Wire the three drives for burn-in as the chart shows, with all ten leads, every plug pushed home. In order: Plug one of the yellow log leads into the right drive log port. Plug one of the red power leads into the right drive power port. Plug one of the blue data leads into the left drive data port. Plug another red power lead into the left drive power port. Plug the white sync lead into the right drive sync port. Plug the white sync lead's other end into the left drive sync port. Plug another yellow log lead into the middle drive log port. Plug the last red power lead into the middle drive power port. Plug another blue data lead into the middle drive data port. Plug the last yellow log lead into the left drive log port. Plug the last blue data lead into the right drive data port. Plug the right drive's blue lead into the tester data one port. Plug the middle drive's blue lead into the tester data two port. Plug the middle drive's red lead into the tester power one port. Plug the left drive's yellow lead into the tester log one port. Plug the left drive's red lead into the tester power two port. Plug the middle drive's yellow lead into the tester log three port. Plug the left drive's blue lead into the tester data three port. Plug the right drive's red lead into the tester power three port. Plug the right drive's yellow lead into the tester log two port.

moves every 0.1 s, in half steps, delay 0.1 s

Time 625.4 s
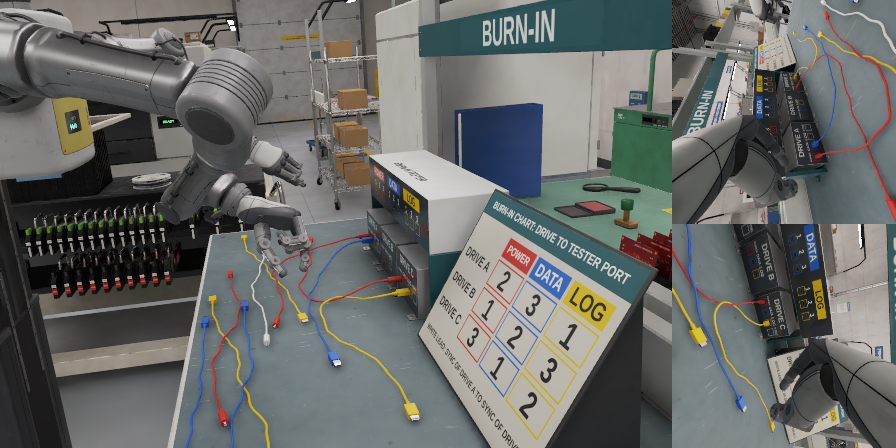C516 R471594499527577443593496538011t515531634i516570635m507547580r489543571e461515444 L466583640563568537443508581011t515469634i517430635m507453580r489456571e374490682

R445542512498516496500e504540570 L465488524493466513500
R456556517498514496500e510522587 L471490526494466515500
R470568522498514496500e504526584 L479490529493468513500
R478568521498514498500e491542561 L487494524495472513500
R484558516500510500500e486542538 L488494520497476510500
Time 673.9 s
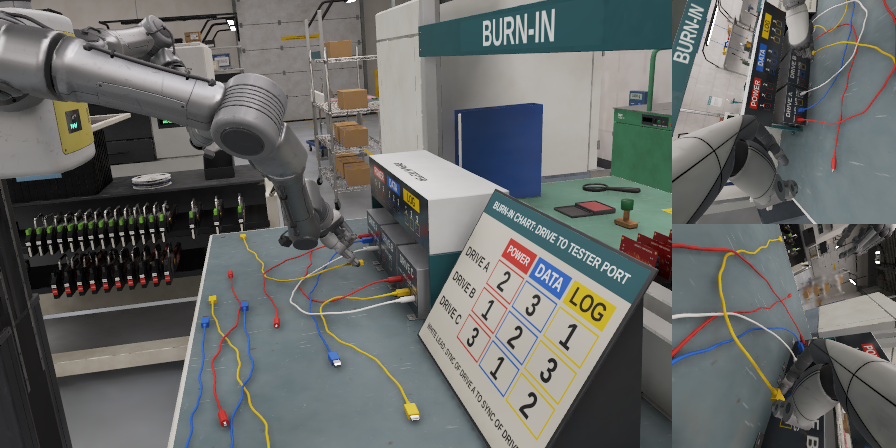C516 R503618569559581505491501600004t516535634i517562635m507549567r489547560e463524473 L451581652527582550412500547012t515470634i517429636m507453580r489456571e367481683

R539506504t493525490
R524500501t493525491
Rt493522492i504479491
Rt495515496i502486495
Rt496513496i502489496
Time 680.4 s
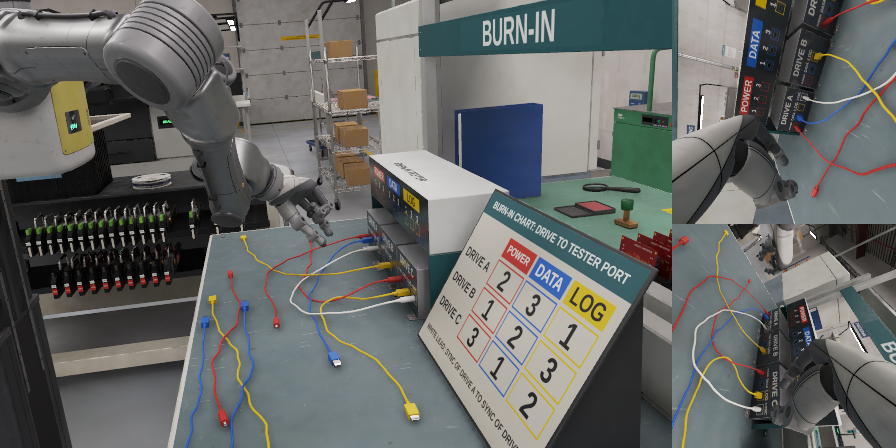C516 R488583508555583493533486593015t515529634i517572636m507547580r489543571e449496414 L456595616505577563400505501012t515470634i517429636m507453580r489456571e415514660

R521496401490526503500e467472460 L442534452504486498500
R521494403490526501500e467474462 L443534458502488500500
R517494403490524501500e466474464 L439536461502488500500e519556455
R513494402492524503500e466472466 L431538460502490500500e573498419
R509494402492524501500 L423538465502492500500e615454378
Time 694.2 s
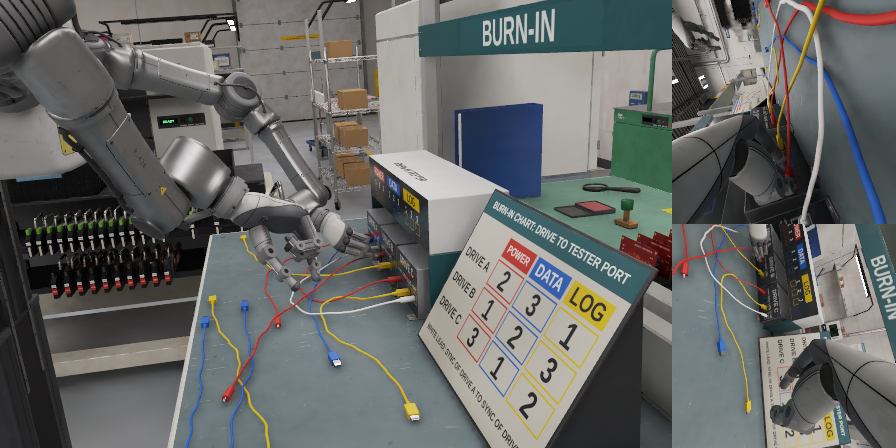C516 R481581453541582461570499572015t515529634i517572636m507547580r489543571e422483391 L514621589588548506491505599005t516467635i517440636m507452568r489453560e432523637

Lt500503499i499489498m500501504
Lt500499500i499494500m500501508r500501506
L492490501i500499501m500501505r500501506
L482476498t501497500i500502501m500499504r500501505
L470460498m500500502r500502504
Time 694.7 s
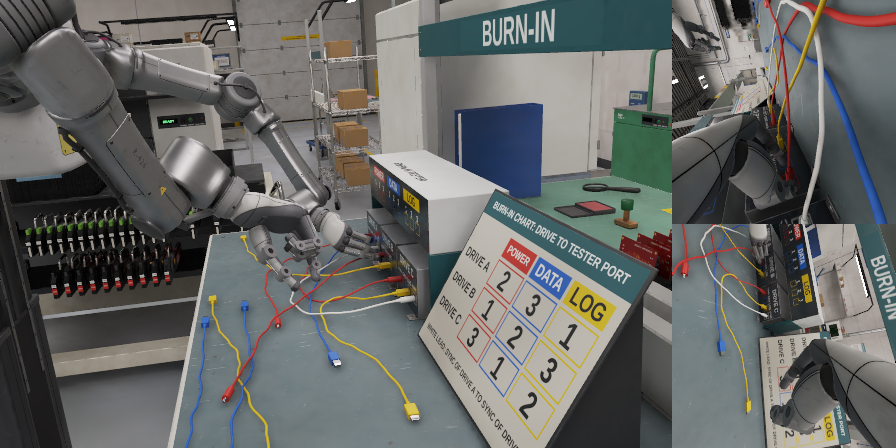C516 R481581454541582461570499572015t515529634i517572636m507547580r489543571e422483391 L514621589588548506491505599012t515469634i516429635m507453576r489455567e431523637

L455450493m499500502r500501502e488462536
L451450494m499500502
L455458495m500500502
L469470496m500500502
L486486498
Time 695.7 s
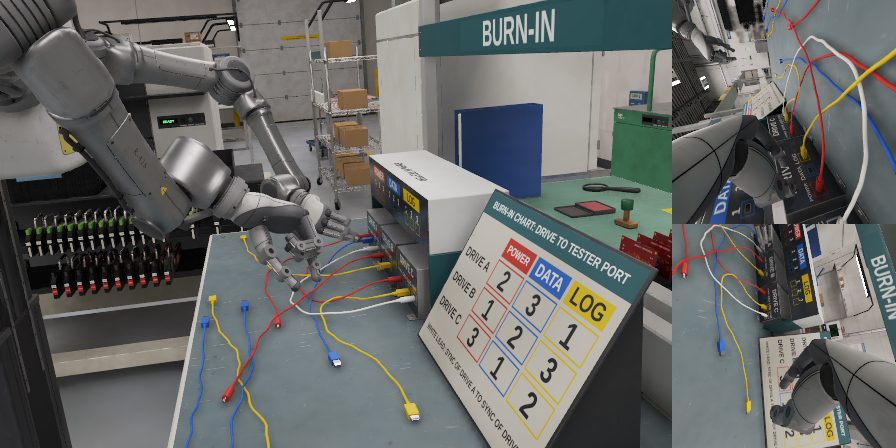C516 R481581454541582461570499572015t515529634i517572636m507547580r489543571e422483391 L502608587588548506491505599009t516467634i517431636m507453580r489457571e426513649

L438482471495478505500e476518521
L425480464493472505500t500502500e481524512
L425480458493466505500e490528501
L429484458493464507500e499536488
L439490459493464507500e505542477
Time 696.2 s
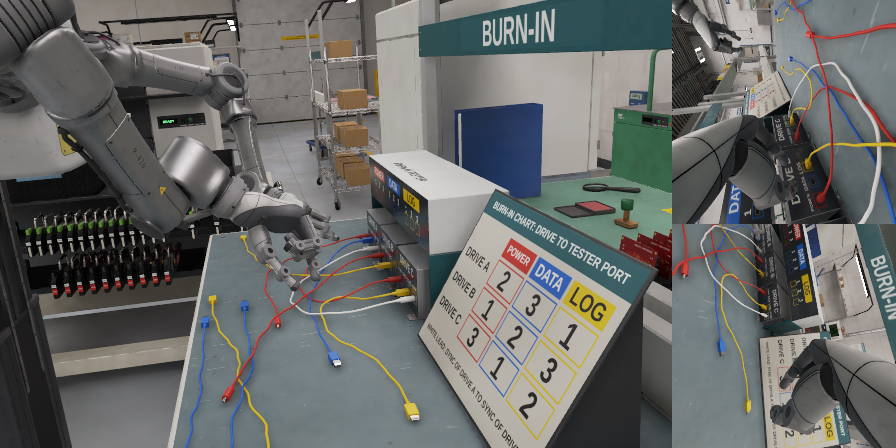C516 R481581454541582461570499572015t515529634i517572636m507547580r489543571e422483391 L487604580582553521470509595014t515471634i517429636m507452580r489457571e421517653

L447494462493464505500e506550469
L455496461493464505500e508556463
L457498461493464507500e509558457
L459498462493464507500e508560451
L461496462493464505500e506560447
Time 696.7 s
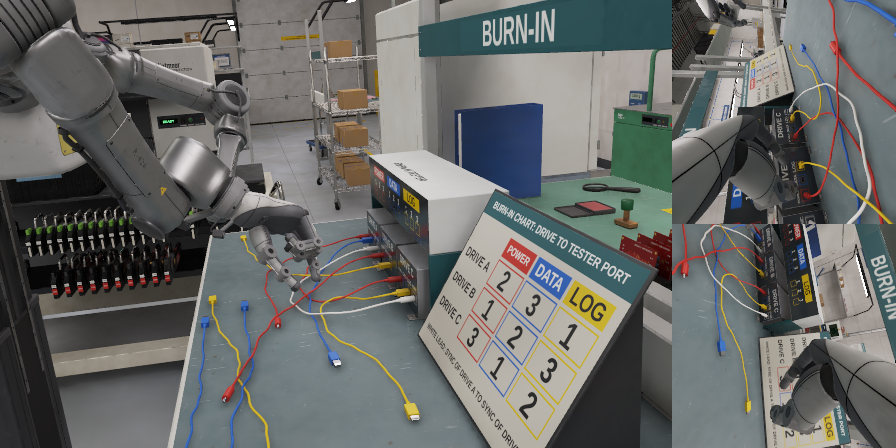C516 R481581454541582461570499572015t515529634i517572636m507547580r489543571e422483391 L473604571568561541441512580014t515471634i517429636m507452580r489457571e423530645

L461496462493464505500
L461496462493462507500
L459496462493462507500
L459496462493464507500
L462496464493464505500e494556434
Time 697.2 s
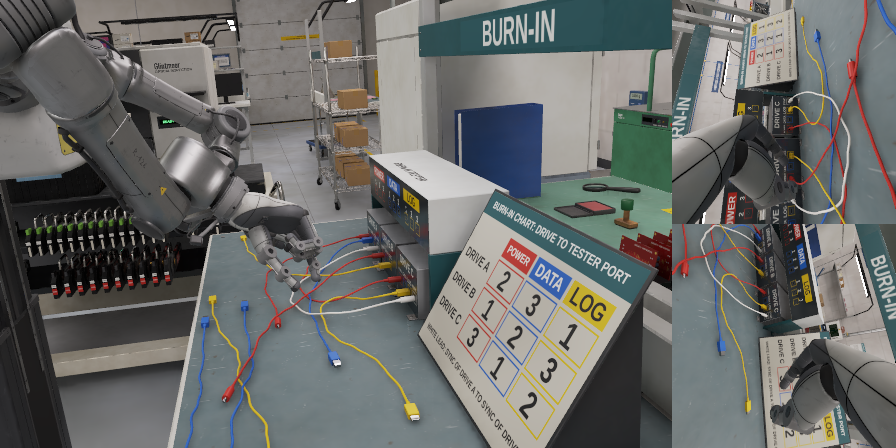C516 R481581453541582461570499572015t515529634i517572636m507547580r489543571e422483391 L463603562547568556418512555014t515471634i517429636m507452580r489457571e422546632

L464498464493464505500e492552432
L466500466493466505500e486552435
L470500463493472505500e430596438
L468508471495470505500e371634433
L463518478495466507500e351630415
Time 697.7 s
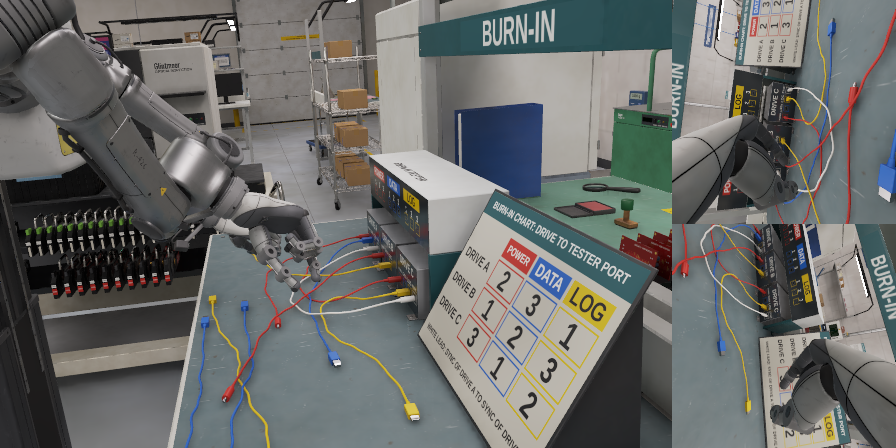C516 R481581453541582461570499572015t515529634i517572636m507547580r489543571e422483391 L453604552525575561404509528014t515471634i517429636m507452580r489457571e415563616

L461530478495466505500e370596404
L463540476495466505500e397564407
L469544477496470504500e422540419
L474540481496474502500e440526433
L478532486496478502500e452518447
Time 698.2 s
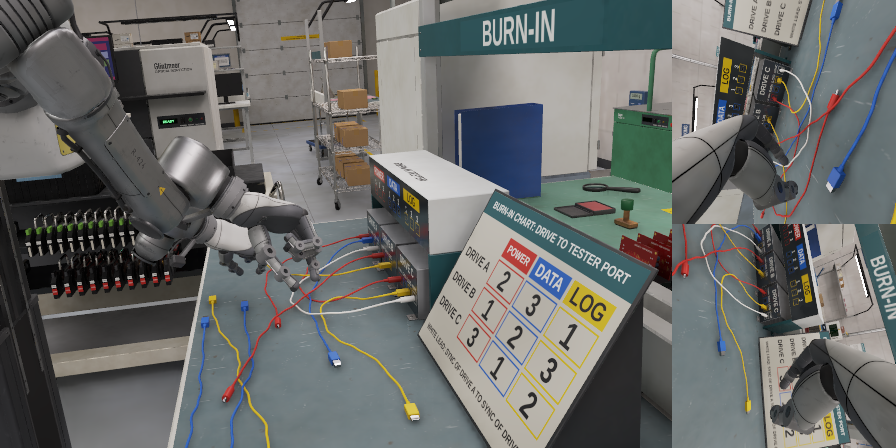C516 R481581453541582461570499572015t515529634i517572636m507547580r489543571e422483391 L443612546500579561400502498014t515471634i517429636m507452580r489457571e384586594

L481524490496484502500e463510458
L487516493498490500500e477506473
L492506497
L496502500
hold
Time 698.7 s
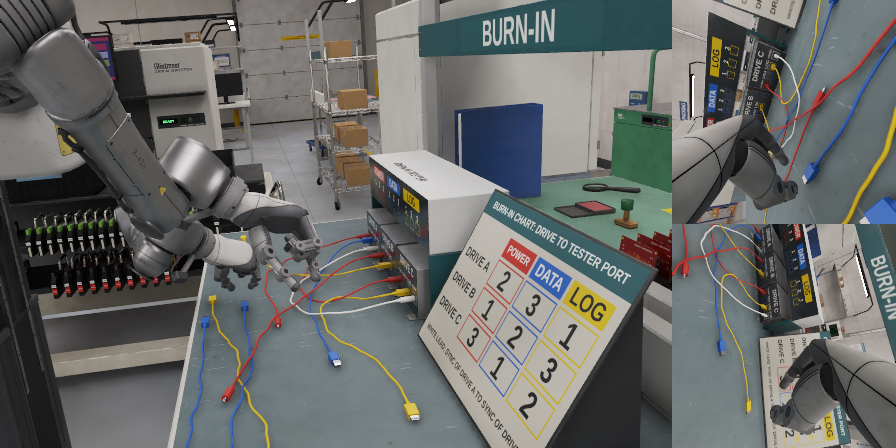C516 R481581453541582461570499572015t515529634i517572636m507547580r489543571e422483391 L439618543491581559401500485014t515471634i517429636m507452580r489457571e375589585

hold
hold
L500514502498500500500e487502491
L502530502e474504483
L500538502
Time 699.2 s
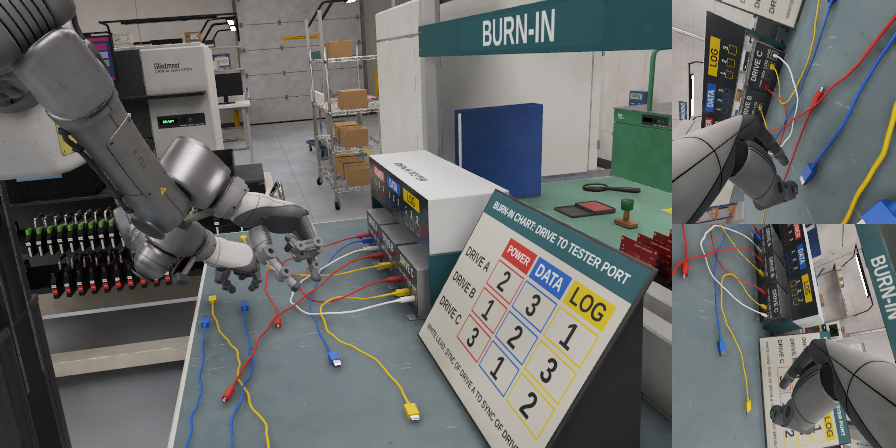C516 R481581453541582461570499572015t515529634i517572636m507547580r489543571e422483391 L440620543491581558401500485014t515471634i517429636m507452580r489457571e374590584

L500538502500500500500
L498536502
L498528502498500500500
L498516502
hold
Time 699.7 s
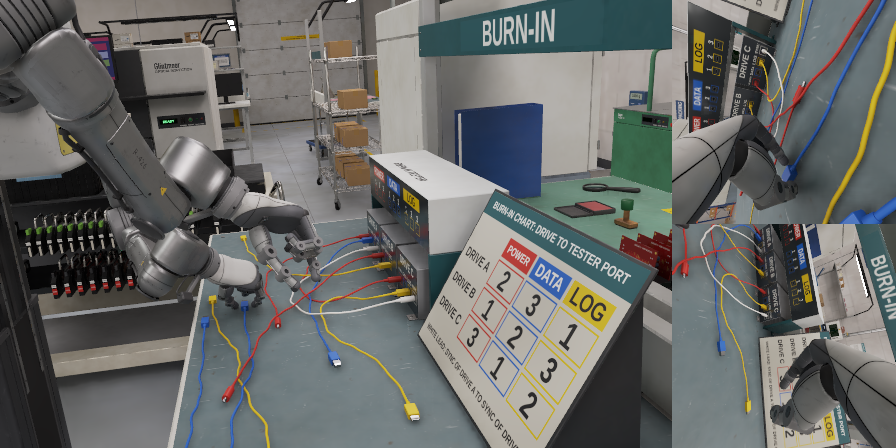C516 R481581453541582461570499572015t515529634i517572636m507547580r489543571e422483391 L440629543491581558401500484014t515471634i517429635m507452580r489457571e371590583

Li500499500
Lt500498500i500502500
Lt501495500i500505500
hold
Lt501496500i501506500
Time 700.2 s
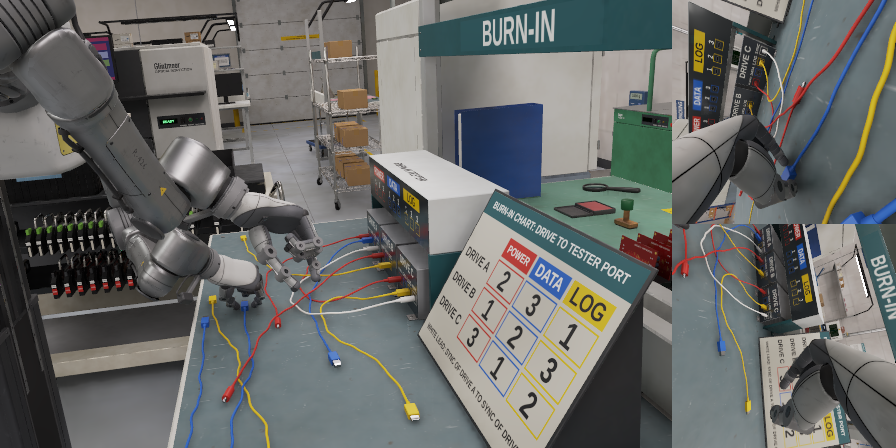C516 R481581453541582461570499572015t515529634i517572636m507547580r489543571e422483391 L440629543491581558401500484010t516468634i516430636m507453580r489457571e371590583

Lt501496500i501507499
L494502503i501508499
Lt500497500i501508499
Lt501497500i501507499
Lt500500499i501504499
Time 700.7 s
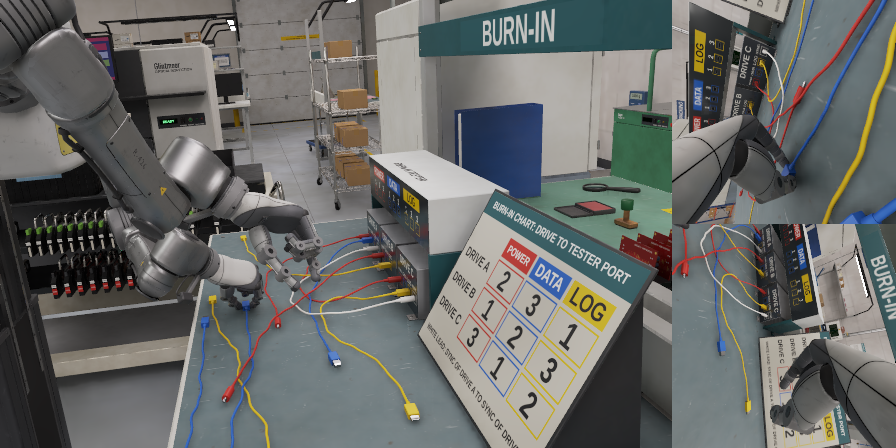C516 R481581453541582461570499572015t515529634i517572636m507547580r489543571e422483391 L440629543491581558401500484004t516463634i516433636m507453580r489457571e370590583

Lt500491497i502513496m500500499r500500499
Lt502483494i504522492m500500496r500500497
Lt502477492i505527489
Lt502479492r500500497
Lt502478492m500500497r500500497
Lt502479492m500500497r500500497
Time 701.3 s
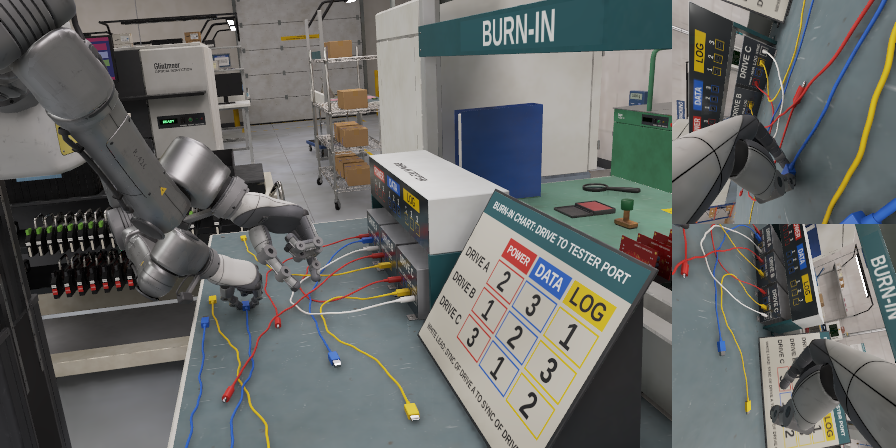C516 R481581453541582461570499572015t515529634i517572636m507547580r489543571e422483391 L440629543491581558401500484001t517461633i517435636m507452576r489457568e370590583

Lt502479492m500500497r500500497
Lt502479492m500500497r500499497
Lt502479492m500500497r500499497
L496496502t502479492m500500497r500499497
L496486500t502479492m500500497r500499498
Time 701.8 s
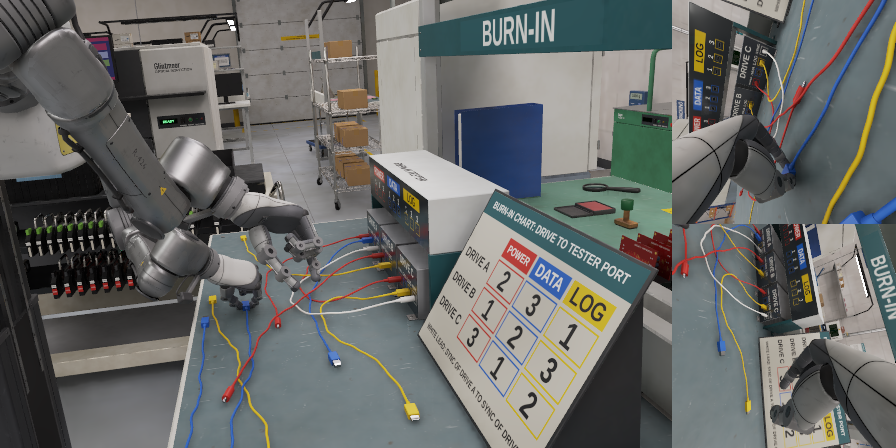C516 R481581453541582461570499572015t515529634i517572636m507547580r489543571e422483391 L440629543491581558401500484001t517461634i517435636m507452571r489456563e370590583

L499468494498508500500t502482493i504522491m500500497r500499498
L500450486498516500500t500489497i502515495m500499497r500499499
L499432478496524498500t500491497i501512496r499499499
L501418476494528499500t500491497i501512496e526496513
L508420481494532497500t501487496i502514495
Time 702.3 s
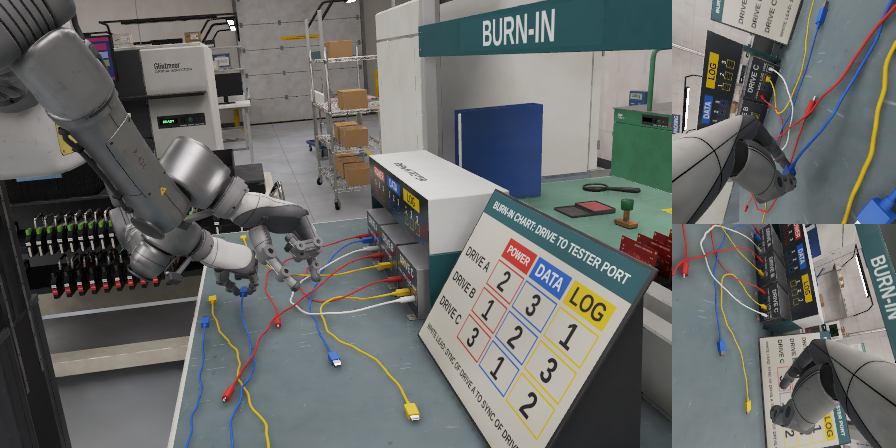C516 R481581453541582461570499572015t515529634i517572636m507547580r489543571e422483391 L440618540499583556400500498003t516463634i517436636m507451567r489454560e372590584

L515432490496536496500t501485495i503516494r500499500
L521456508496536496500t501482494i503519493
L529474521496536496500t502480493i504520492
L534488532498536496500t502477491i504522491
L537496538498538496500t502476491i504524490e523480592
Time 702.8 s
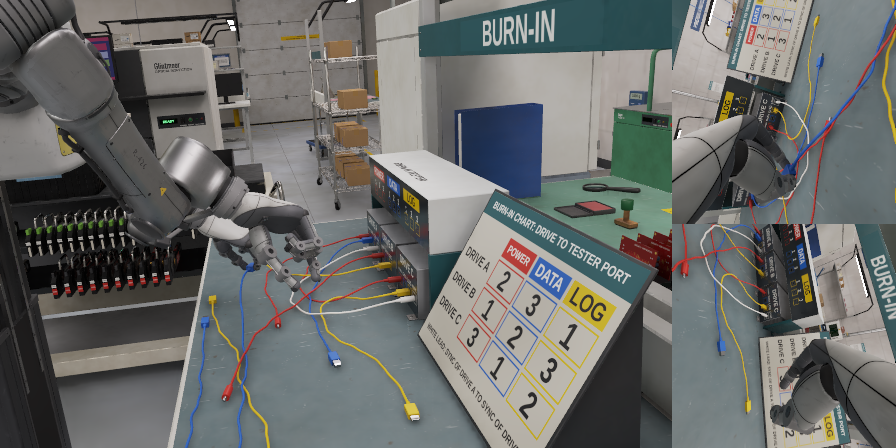C516 R481581453541582461570499572015t515529634i517572636m507547580r489543571e422483391 L448604540520585549406504533002t516462634i518436636m507451567r489453560e379588599

L537500540495538495500t502477491e520474598
L537500540495536495500t503477491e517470597
L537500540495536495500t503478491i496524489
L539500540495536495500
L537500542496538496500
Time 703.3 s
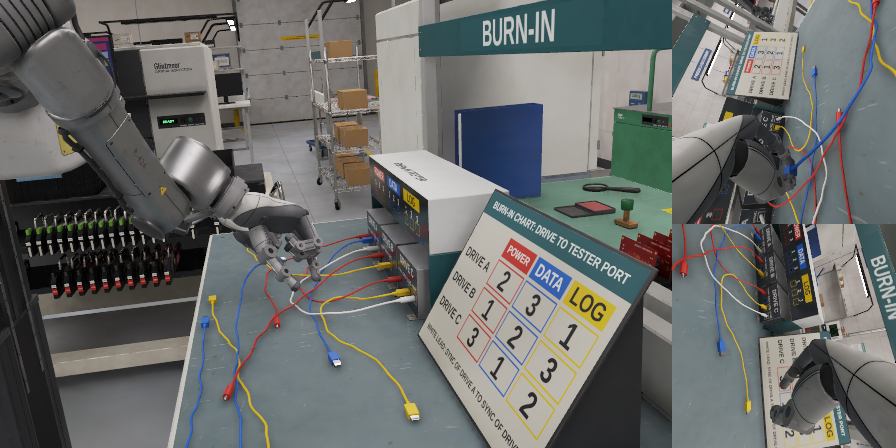C516 R481581453541582461570499572015t515529634i517572636m507547580r489543571e422483391 L458605549537584539420508559002t517462634i521436636m507451567r489453560e383582619

L539500542496538496500i503523490
L539500542495538495500
L539500542495536495500
L539500542496536496500
L539500542496538496500
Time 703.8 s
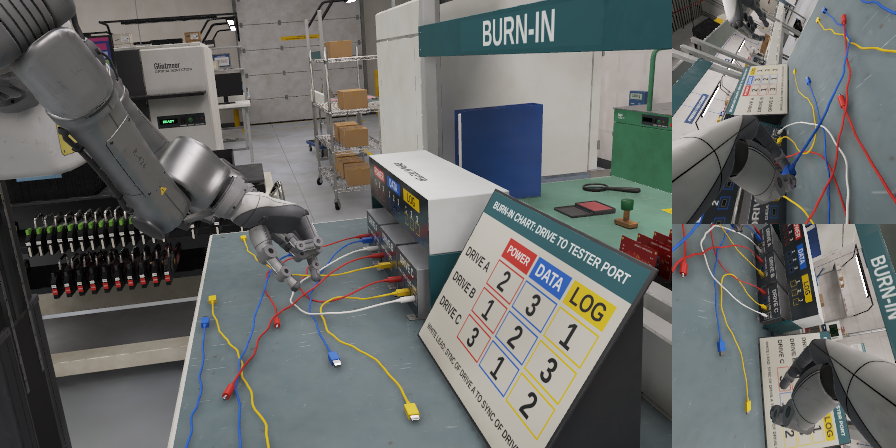C516 R481581454541582461570499572015t515529634i517572636m507547580r489543571e422483391 L469605558551583522444512582002t516462634i517436635m507451567r489453560e386569641

L539502544496538496500
L541502543494538497500
L541502543494538497500
L543504543496536496500t505476491i504522491
L553516544498536496500
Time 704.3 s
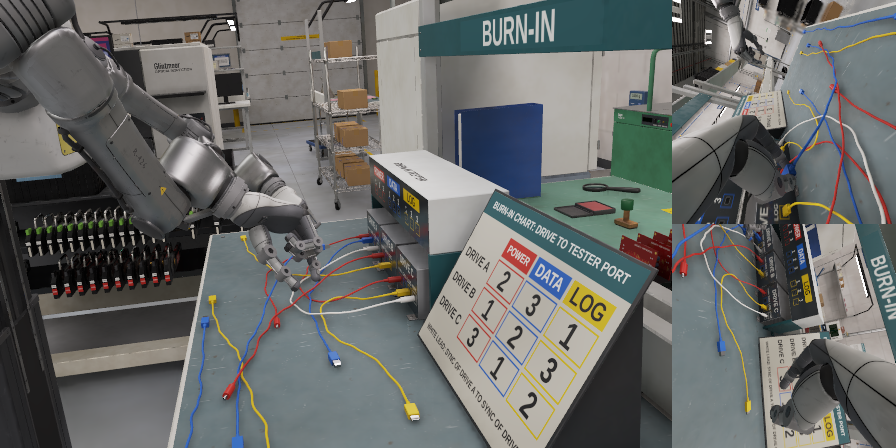C516 R481581454541582461570499572015t515529634i517572636m507547580r489543571e422483391 L481605567558582500476517596002t516462634i517436635m507451567r489453560e393550657

L564534547502534496500
L570552544504526498500i501523490
L569564538508516497500
L568556528512504499500t506477491i498524489
L561542521514494500500t506478491i494525488
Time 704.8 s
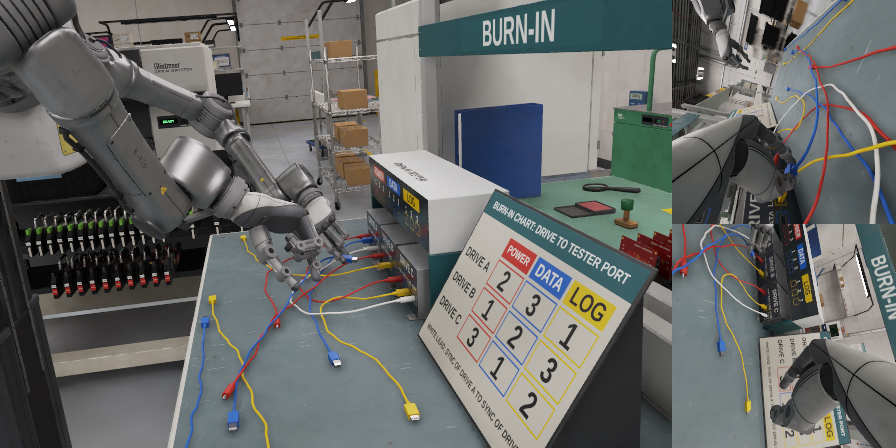C516 R481581454541582461570499572015t515529634i517572636m507547580r489543571e422483391 L498617577559580490499514599000t517461634i529438636m507451567r489453560e410535655

L548520511514486502500t507478491i493526488
L533506504512482503500t508478491i495526488
L521498504510484501500t509477491i501523490
L514498500508488499500t509477491i503522491
L506498501t509480492i502519492
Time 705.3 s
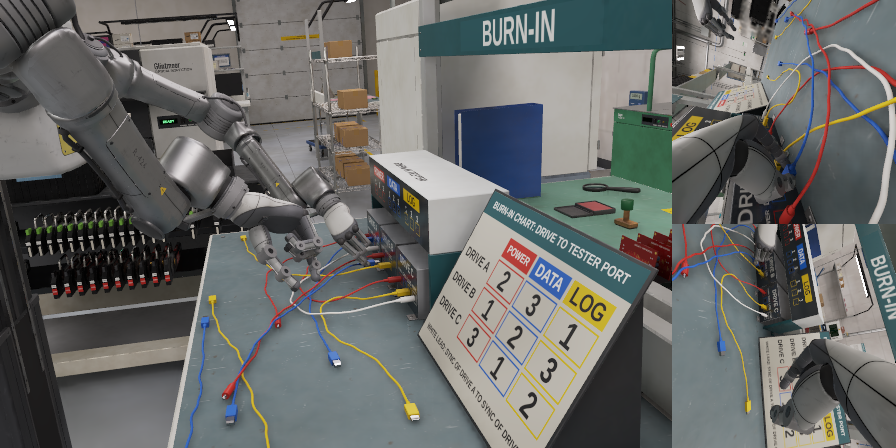C516 R481581453541582461570499572015t515529634i517572636m507547580r489543571e422483391 L509621580558581505487503599002t517462634i519436636m507451567r489453560e417536647

Lt507487496i500513496
Lt506490497i500511496
Lt506490497
Lt505491497i501512496
L498498502t506489497
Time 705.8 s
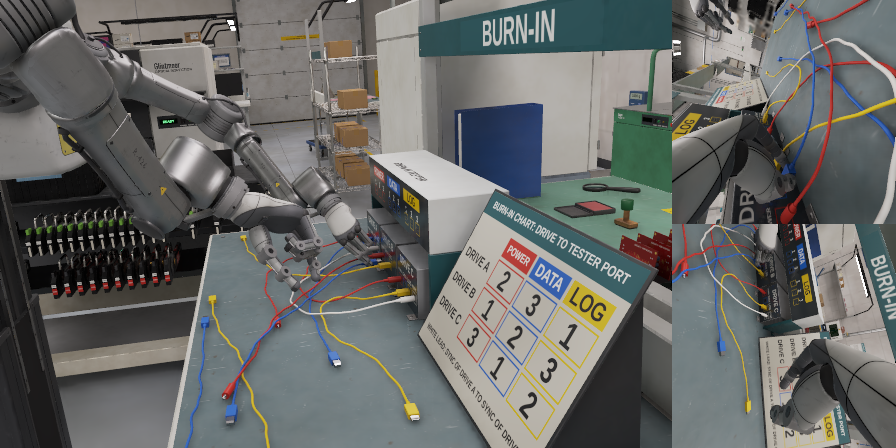C516 R481581454541582461570499572015t515529634i517572636m507547580r489543571e422483391 L509621580558581507486502599003t517462634i517435636m507451567r489453560e417537647

L502496504498502500500t506488497i502513496
L506496503t506488497
L509496505498504498500t506488496
L509496505498506498500t506488496
L507496505t506488496
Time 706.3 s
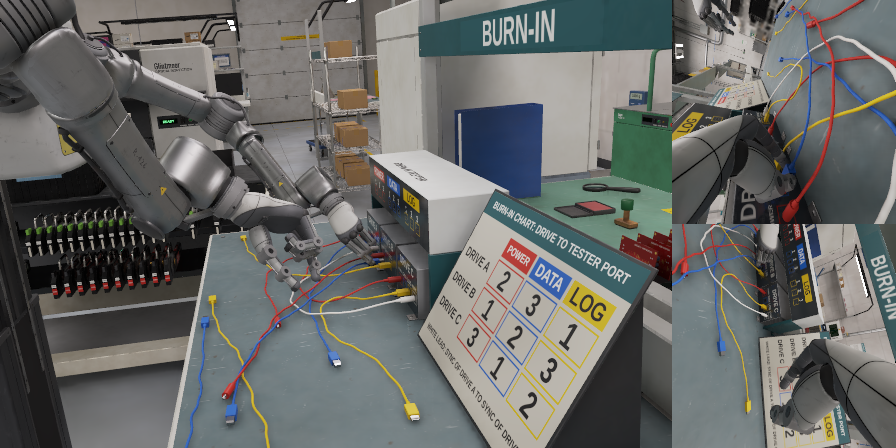C516 R481581453541582461570499572015t515529634i517572636m507547580r489543571e422483391 L511621580559581504488504599002t517462634i517435636m507451567r489453560e418536646

L506498503t506489496
L506498501498500500500t506489496
L506496501t506489496
L506498503t506489497
L508498503t506487496i502515495
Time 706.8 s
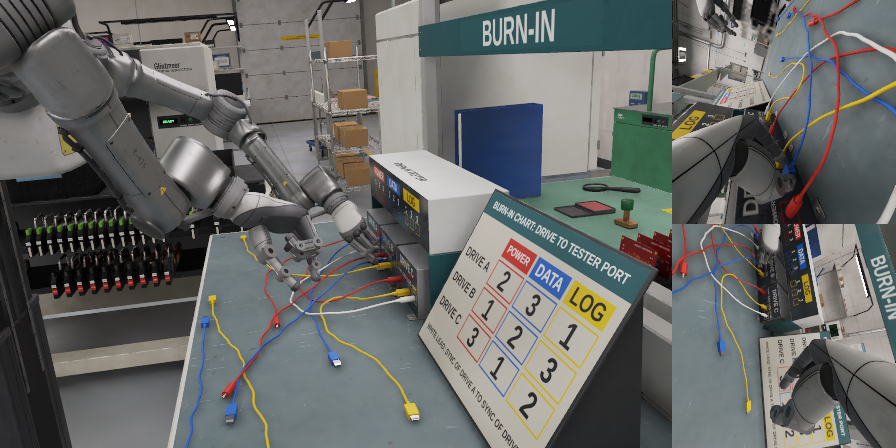C516 R481581453541582461570499572015t515529634i517572636m507547580r489543571e422483391 L513621581559581503489505599002t517461633i517435636m507451567r489453560e421534645

Lt506485495i503518493
Lt506482494i503521492
Lt506479492i504523491
Lt507476491i505525490
L500500504t507470486i506532485
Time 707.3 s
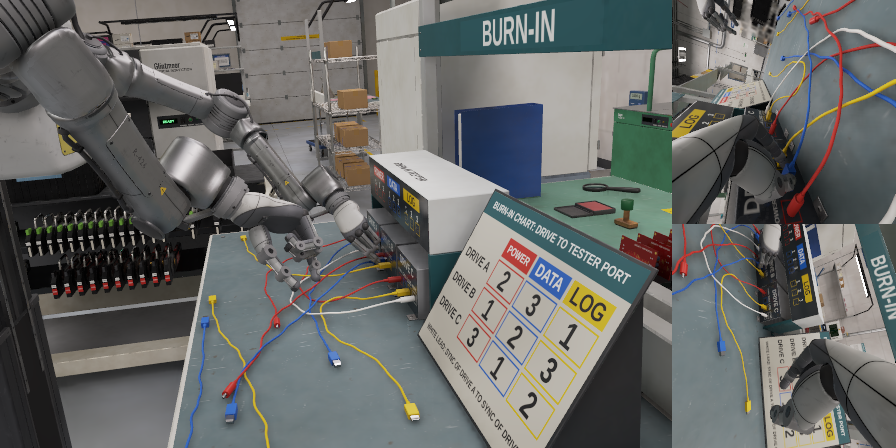C516 R481581454541582461570499572015t515529634i517572636m507547580r489543571e422483391 L514621581559581503489505599002t517461633i517435636m507451567r489453560e421534644

L504500504t508466483i508536481
L509500505500502500500t508465483i508537481
L513500507498504498500i508537480
L517498508
L519500508498502498500
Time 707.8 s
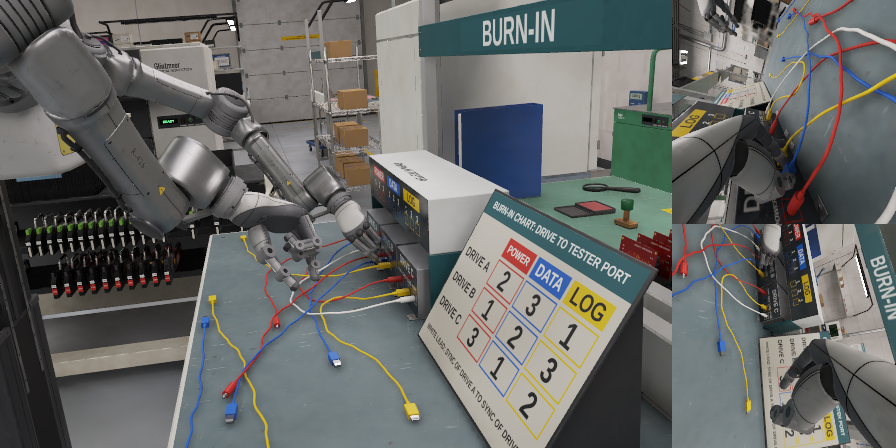C516 R481581453541582461570499572015t515529634i517572636m507547580r489543571e422483391 L515621581559581501491506599001t517460633i517435636m507451567r489453560e422533643

L521500508
L515500504502498500500
L512500503504494500500t504466483i508538480
L506500501504494500500t504466483
L500498500t504466483
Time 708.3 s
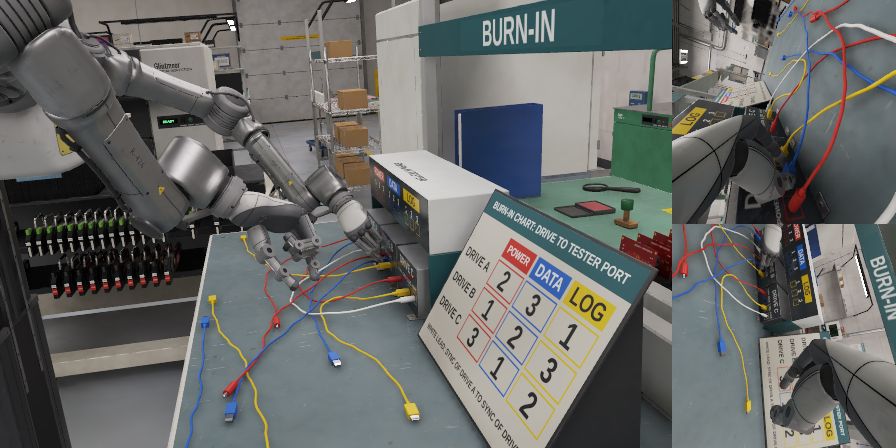C516 R481581454541582461570499572015t515529634i517572636m507547580r489543571e422483391 L516621581559581502489505599001t517460633i517435636m507451567r489453560e423533642

L496498500t504466483
L494498501t504465483
L494498501t504465483
Lt504465483
Lt503471487i506532485
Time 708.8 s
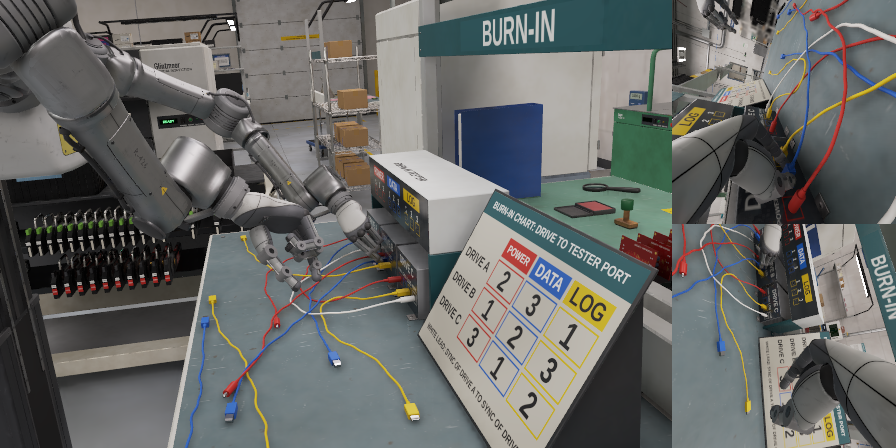C516 R481581454541582461570499572015t515529634i517572636m507547580r489543571e422483391 L516621581559581503489504599001t517461633i517436636m507451567r489453560e422533643

Lt502479492i504524490m500500499r500500499
Lt501487496i503515495
Lt500495499i501505499
L496496500t500499500i500499500m500500501r500500501
L488484499t500500499m500500501r500500501
L478470499t500500499
L461454496t500500499i500500499
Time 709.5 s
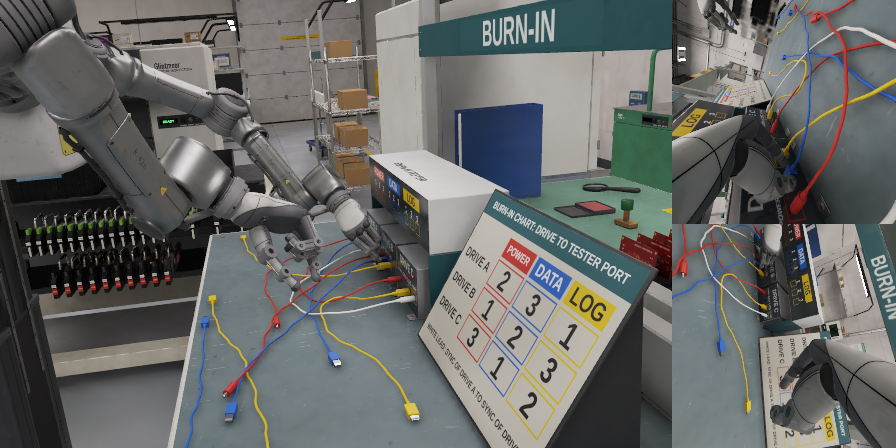C516 R481581453541582461570499572015t515529634i517572636m507547580r489543571e422483391 L515619581559581503489504599004t516463634i517434636m507451567r489453560e422533644

L451450494t499504500i499497500m500500502r500501503
L453454493t499506501i499496500m500503505r500501505
L461464494m500502508r500501506
L477478497m500501504r500501506
Lm500502504r500501505
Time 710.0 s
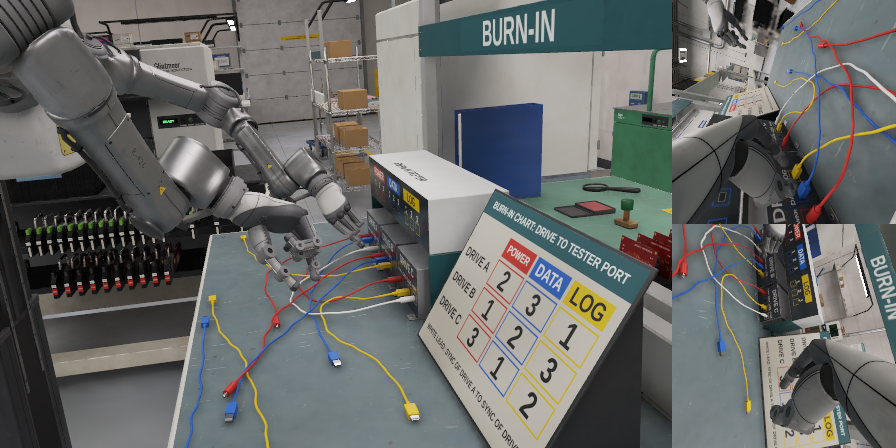C516 R481581454541582461570499572015t515529634i517572636m507547580r489543571e422483391 L504608579559581503489504599010t515468634i516430636m507453574r489455567e415528655

Lm500501504r501502504
hold
L494498501498500500500t500501500i500499500r500501502
L488496499492498501500t499503500i500498500m500499502
L480494498486494500500i500498500
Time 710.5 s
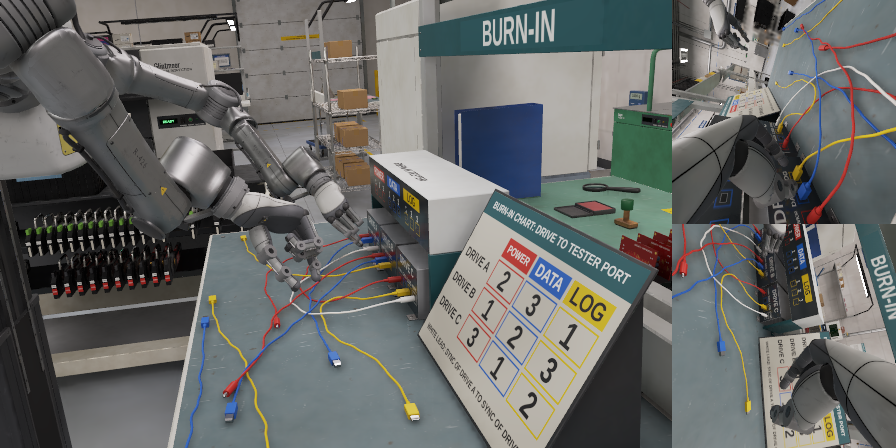C516 R481581454541582461570499572015t515529634i517572636m507547580r489543571e422483391 L503608579559581502488507599012t515469634i516429636m507454578r489457571e414528655

L471492497478490499500
L463492496472488499500m499499502
L459490497468486498500
L457488495464486498500
L455490495464486498500
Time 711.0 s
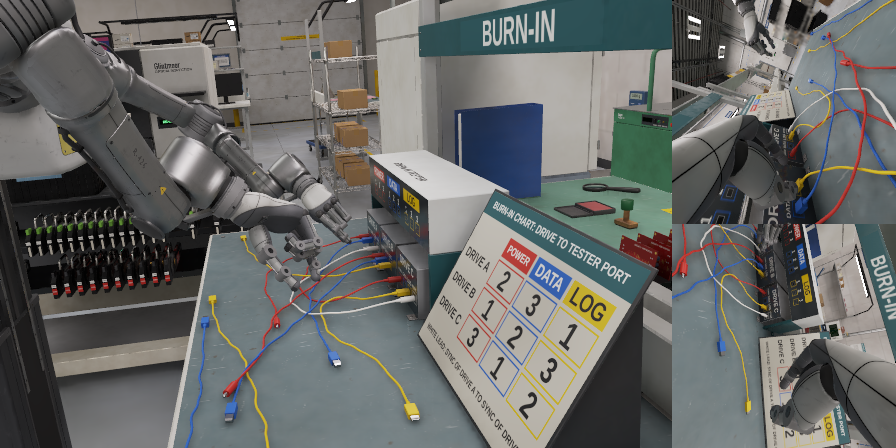C516 R481581454541582461570499572015t515529634i517572636m507547580r489543571e422483391 L496606577559580490479528594015t515471634i516427636m507453580r489457572e401540659

L455490493464484498500
L449492492466480500500
L442492489470476502500
L436492483483470506500
L431494480493466511500
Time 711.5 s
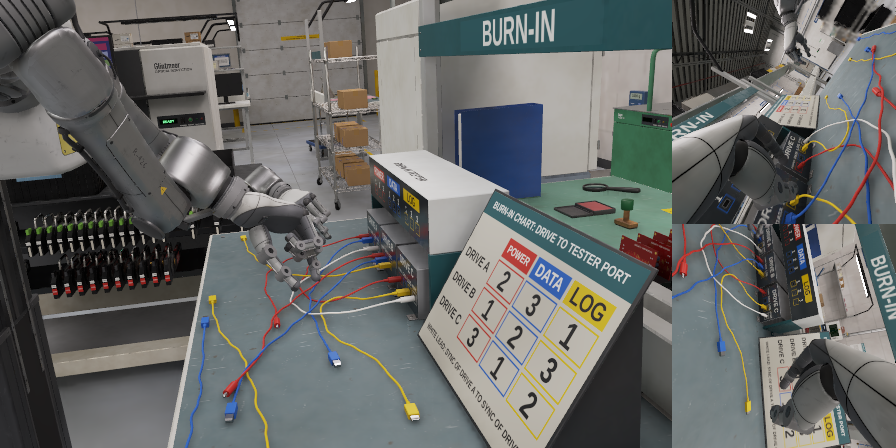C516 R481581454541582461570499572015t515529634i517572636m507547580r489543571e422483391 L483603575561576477463552577015t515471634i516427636m506453580r489457572e376561656

L433496480500466514500
L435498479504466516500
L437498479508464515500
L437496479508464517500e442552416
L443496478508466517500
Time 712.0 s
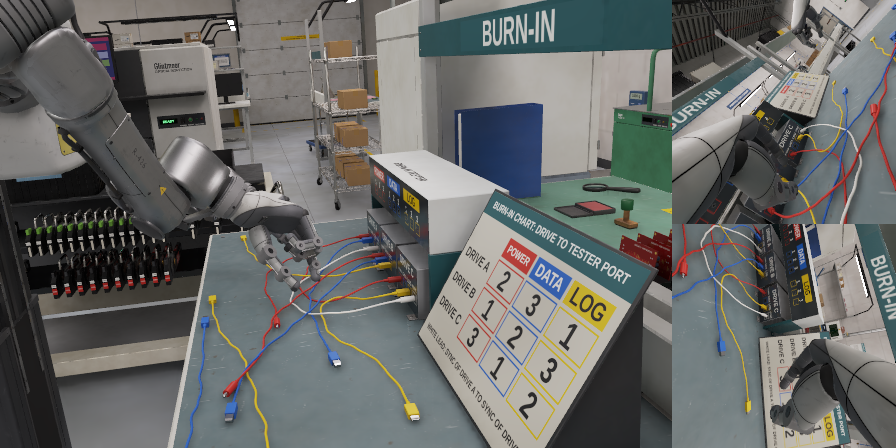C516 R481581454541582461570499572015t515529634i517572636m507547580r489543571e422483391 L466603570554584496435544562015t515471634i516427636m506453580r489456572e352579638

L454498481508466517500
L474498485508466519500
R498498502 L494498487508466519500
L501498488508466519500
L495498489508466519500
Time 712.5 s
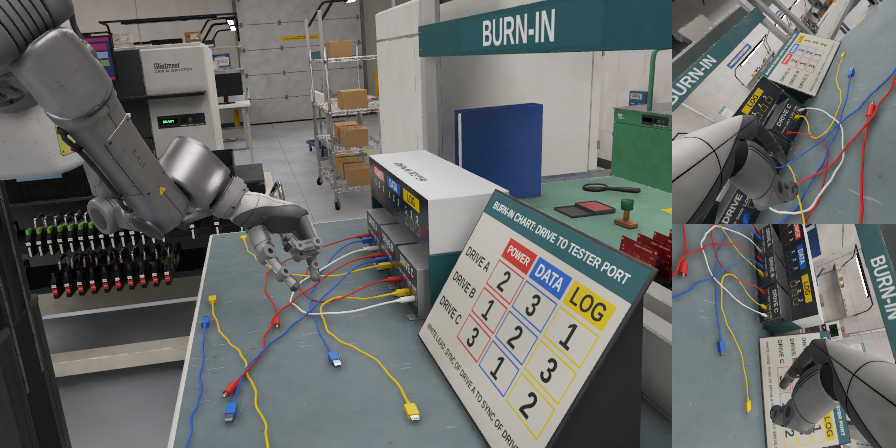C516 R481581453541582461570499572015t515529634i517572636m507547580r489543571e422483391 L458603567538591516414528541015t515472634i516427636m506453580r489456572e347589617

L480498486510466519500e528514426
L466500484510466517500e533506454
L445506480512466517500e518504466
L427514480514468514500e492506453
L417518480514474513500e466506450
